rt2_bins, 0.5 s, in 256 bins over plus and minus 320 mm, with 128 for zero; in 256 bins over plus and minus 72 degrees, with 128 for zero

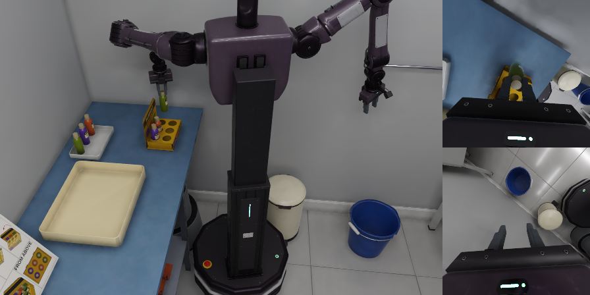R 136 -600 1041, 14 -21 -97, -45 86 -25, 44. L 487 337 976, 0 1 -100, 14 -99 -1, 22. Base. Camera -1246 249 2109, 74 -9 -66, -13 -99 -1

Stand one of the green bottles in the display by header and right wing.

0 128 129 128 128 128 128 153 101 136 128 127 128 82 232 128 128 128
